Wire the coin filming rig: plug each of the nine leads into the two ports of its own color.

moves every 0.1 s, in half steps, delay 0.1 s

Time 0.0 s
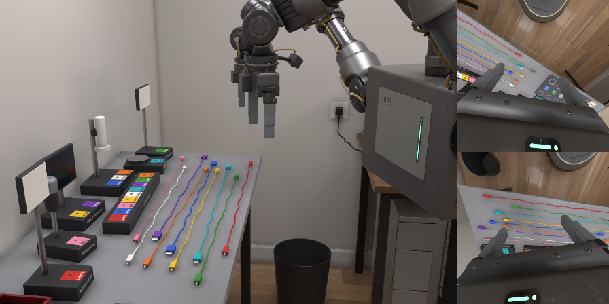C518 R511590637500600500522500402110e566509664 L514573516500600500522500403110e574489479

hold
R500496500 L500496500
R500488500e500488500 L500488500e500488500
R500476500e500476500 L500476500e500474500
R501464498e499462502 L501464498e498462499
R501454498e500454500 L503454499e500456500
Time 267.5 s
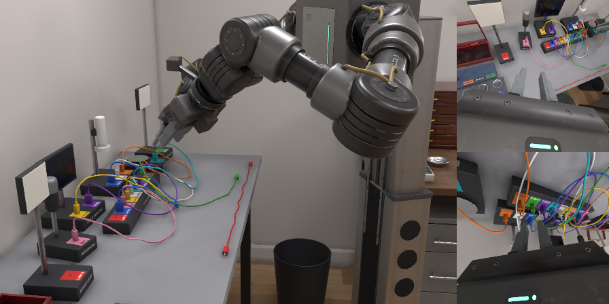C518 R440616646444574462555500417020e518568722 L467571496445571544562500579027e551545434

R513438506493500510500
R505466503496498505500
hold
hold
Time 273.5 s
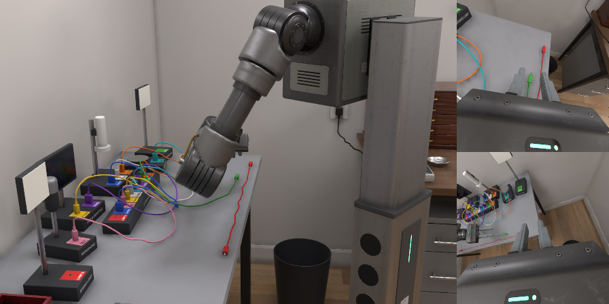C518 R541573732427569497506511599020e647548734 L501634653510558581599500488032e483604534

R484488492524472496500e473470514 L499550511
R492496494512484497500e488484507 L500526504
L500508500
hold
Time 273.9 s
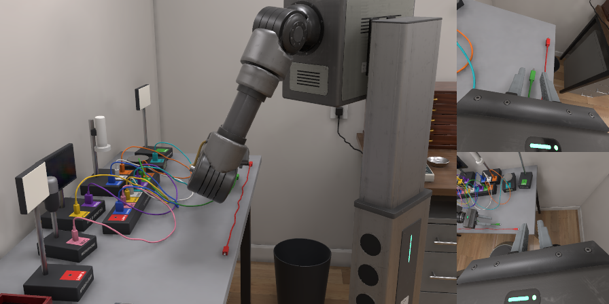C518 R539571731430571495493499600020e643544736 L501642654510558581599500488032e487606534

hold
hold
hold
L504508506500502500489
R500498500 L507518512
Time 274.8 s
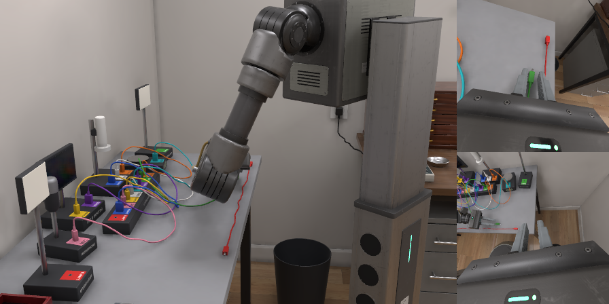C518 R539571731430571495493500600020e643544736 L503648659513557581599499485021e489608538

L501526507
L501518503
hold
hold
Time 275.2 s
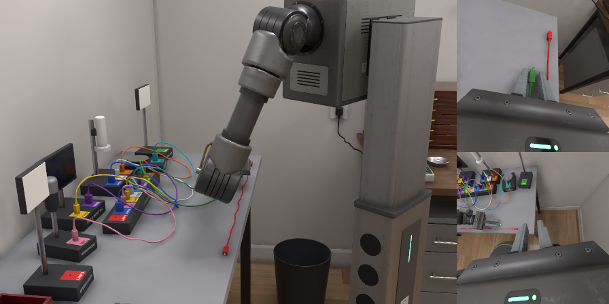C518 R539571731430571495493500600020e643544736 L503652660513557581599500485021e490609539

L500500500
L500500500500500500479
hold
hold
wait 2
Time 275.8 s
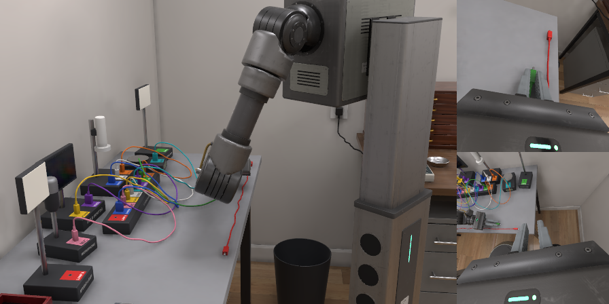C518 R539571731430571495493500600020e643544736 L503652660513557581599500485012e490609539

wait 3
L500476500
L500448500501498498500
L496410505501484483500
L489390508501468465500
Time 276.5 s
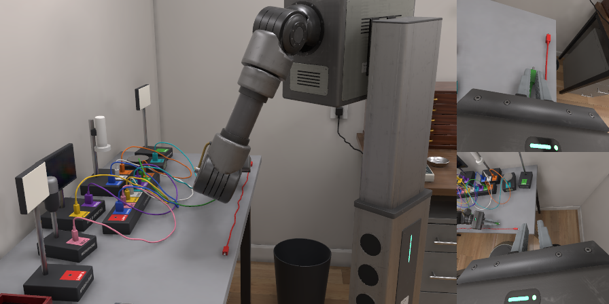C518 R539571731430571495493500600020e643544736 L503645660512557581599498487012e488608539

L474392521503456453500
L459408534504452444500
L449424542506450441500
L443434546507450439500
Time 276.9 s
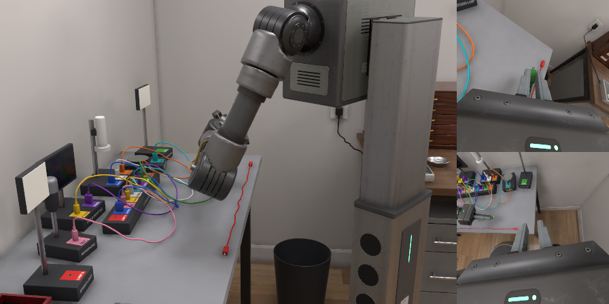C518 R539571731430571495493500600020e643544736 L497625664505552585593466515012e485608544

L443444546508448437500
L443452546506450436500
L444458544507450435500
L444460544507450435500e508504557
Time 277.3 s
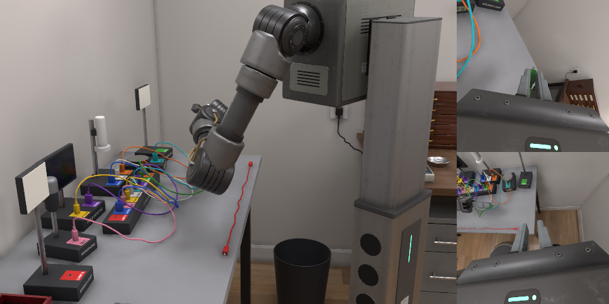C518 R539571731430571495493500600020e643544736 L487615672498548588565434538012e485608551

L444466544507450435500e513504561
L445466547505450434500e509500569
L443472546506450432500e509496573
L443476546503450433500e510492576
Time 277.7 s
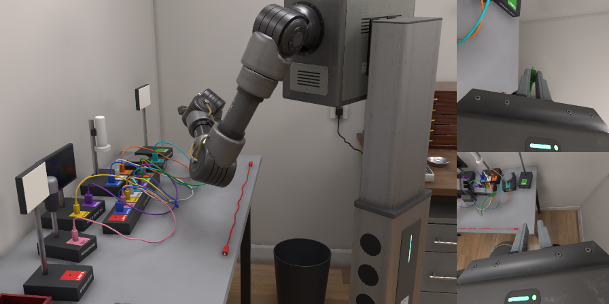C518 R539571731430571495493500600020e643544736 L476608681489547588514414548012e486608563

L441482545502448435500e515490580
L443484546502448435500
L443490546501446436500
R500500500 L442494548500444436500
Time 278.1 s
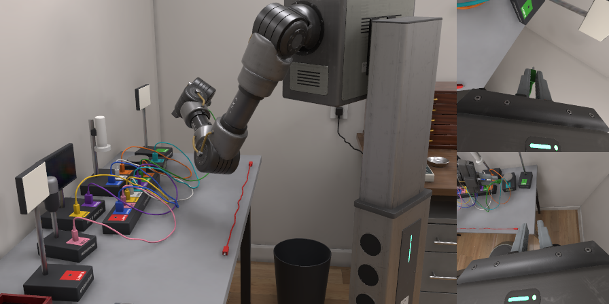C518 R539571731430571495493500600020e643544736 L463604692481552583452421539012e490605583

L439502549499442437500
L441508549497440441500
L438516550496438443500
L437522548496436447500
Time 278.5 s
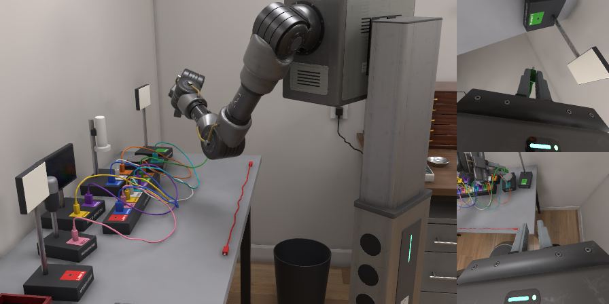C518 R539571731430571495493500600020e643544736 L451605702475563573413452512012e493599600

L435536544497434450500
L437552539496432454500
L446574530496430456500
L454592518497432461500
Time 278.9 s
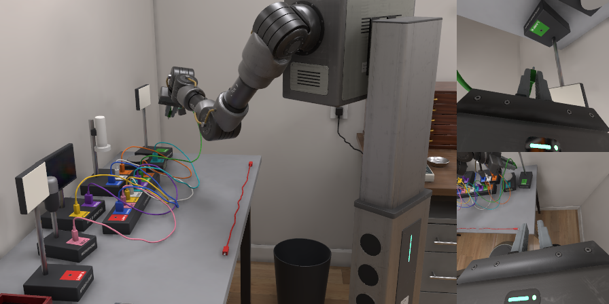C518 R539571731430571495493500600020e643544736 L440611710470574561405481476012e490591610

L463602507498446472500
L472598502498466486500
L481580498498482495500
L487552498
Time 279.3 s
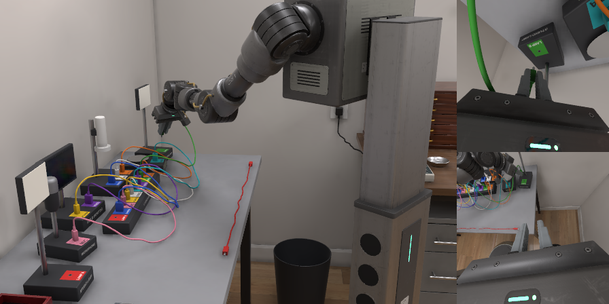C518 R539571731430571495493500600020e643544736 L433632713466582546419500441012e488580620

L493526497
L496510498
hold
hold
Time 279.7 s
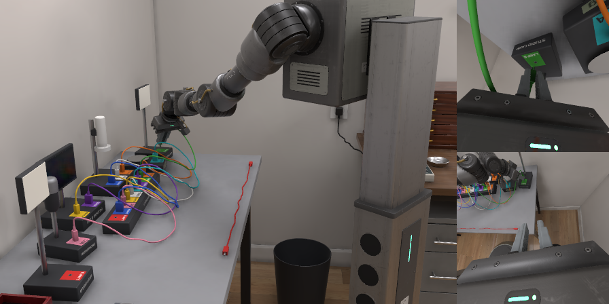C518 R539571731430571495493500600020e643544736 L432638713466582546420500440012e488578621

hold
L499502497
L497506496
L497510496
L497510496
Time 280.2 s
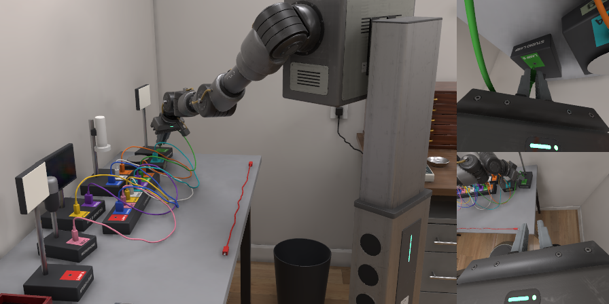C518 R539571731430571495493500600020e643544736 L432639713465582546420500440012e488578621

L499512497
L500512500
L500512500
L500512500
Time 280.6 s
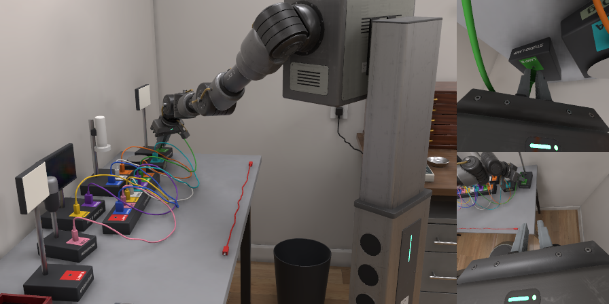C518 R539571731430571495493500600020e643544736 L432641713465582546420500440012e488577622

L498516499
L498518499
L498522499
L498524499
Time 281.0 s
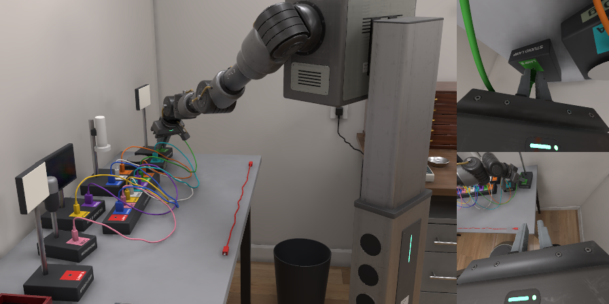C518 R539571731430571495493500600020e643544736 L432642713465581546420500440012e487576622

L498528499
L498532499
L498532499
L500534500
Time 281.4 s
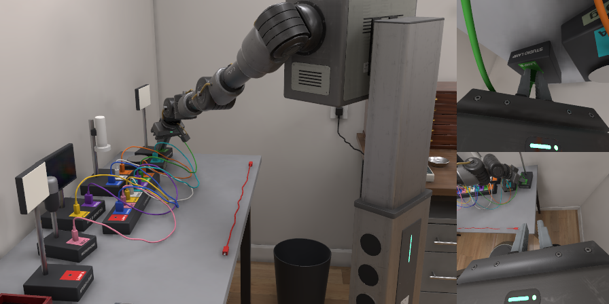C518 R539571730429571496493499600020e643544736 L431643713465581547420500440012e487572625

L501538498
R490506511498500499500 L502540496
L491512509498500499500e501504498
R488508512
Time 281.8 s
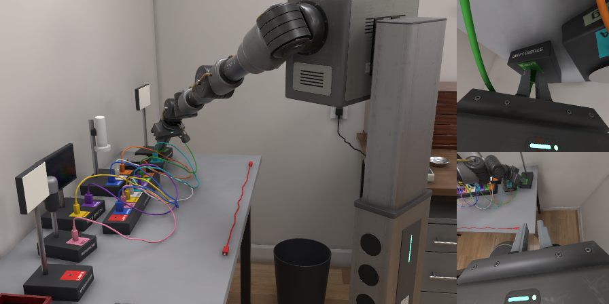C518 R540570730429570496493499600020e644544736 L431643713464580547420499440012e486567628

R489508510
hold
hold
hold
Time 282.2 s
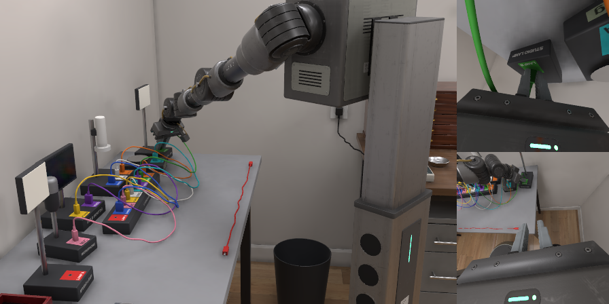C518 R539571730429571495493500600020e644544736 L431643714464581547420499440012e486568627

L496508505500500500500
hold
hold
hold
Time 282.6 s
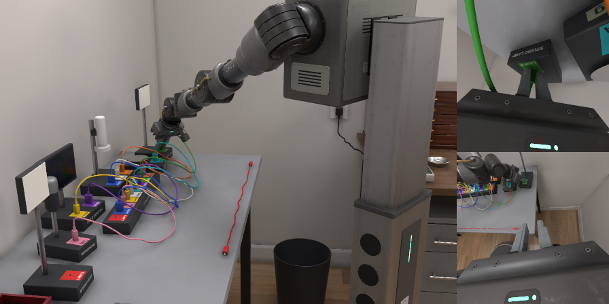C518 R539571730429571495493500600020e644544736 L431643714464581546420499439012e486569627

L496506503500500500500
hold
hold
hold
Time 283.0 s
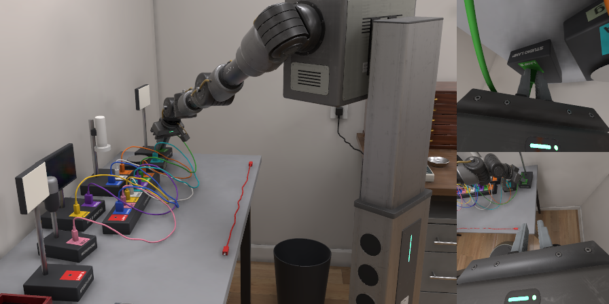C518 R539571731429571495493500600020e644544736 L431643714464581546420499439012e487571626

hold
L498504504
hold
L496504503500500500500
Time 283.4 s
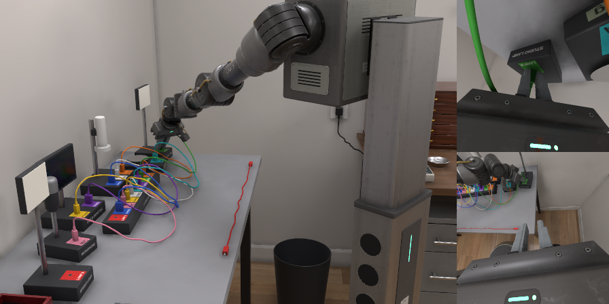C518 R539571731429571495493500600020e644544736 L431643714464581546421499439012e487571626

hold
L497504501500500500510
L497504501500500500508
hold
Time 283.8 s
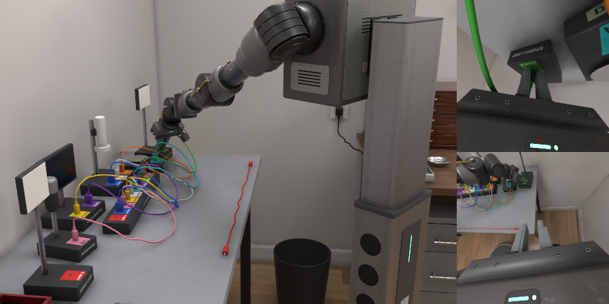C518 R539571731429571495493500600020e644544736 L431643714464581546421499439012e487571625

L499502502
L503496499
L509486491502502501500
L515474478
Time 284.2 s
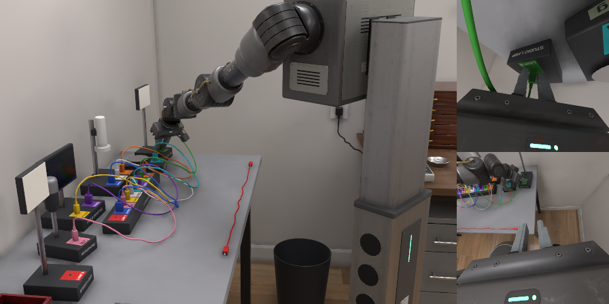C518 R539571731430571495493500600020e644544736 L431643714464581546420499439020e487572625

L523454466
L526436459502500501500
L531420457506500505500
L532410456513498510500
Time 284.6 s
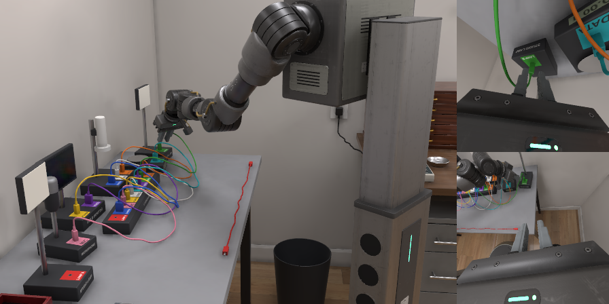C518 R538571731430571495493500600020e644544736 L436631706463580548420499440020e492591611

L532400460518500513500
L525400466520500514500
L518412476518500513500
L510432483513500510500
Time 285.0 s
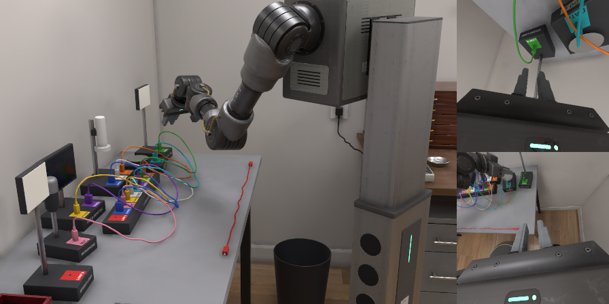C518 R539571731430571495493500600020e644544736 L441612699456569557420500440020e494599601

L506460492
L501482498
hold
hold
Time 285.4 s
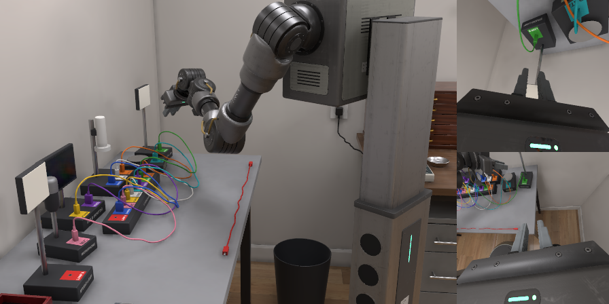C518 R539571731430571495493500600020e644544736 L442606698455567559420499440020e494600599

hold
B500500502
B500500513
B500500529
R496500498 L495502496 B500500546
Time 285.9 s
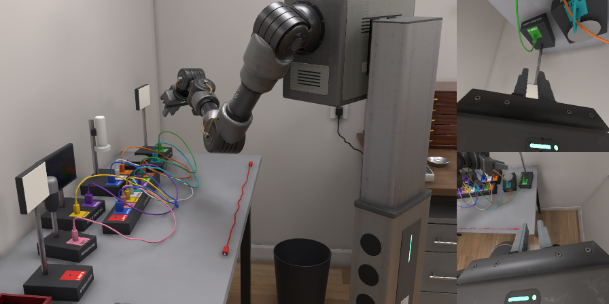C518 R537571731430571494492500600020e642544736 L441606697454567559421499439020e493599598

R493500497 B500500558
B500500567
R497500496 L499500497 B500500570
B500500567
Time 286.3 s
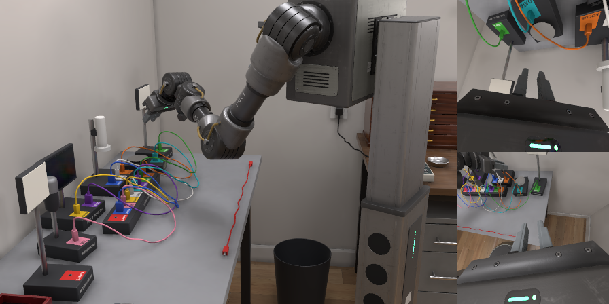C518 R511571719432571481474500596020e609544745 L423607667444567549434499425020e493600578

L503498499 B500500559
B500500546
R502498501 B500500531
L503498504 B500500514
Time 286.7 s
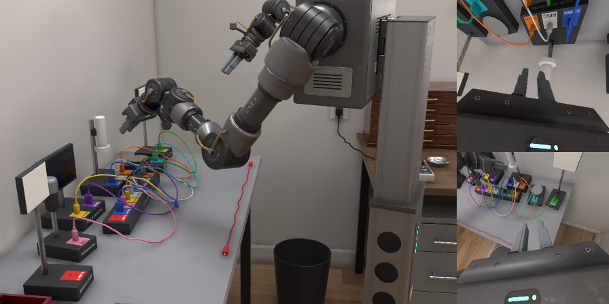C518 R490571704436571471458500591020e586544746 L412607639437567539447499416020e496600565

R505500504 L504498506
hold
hold
hold
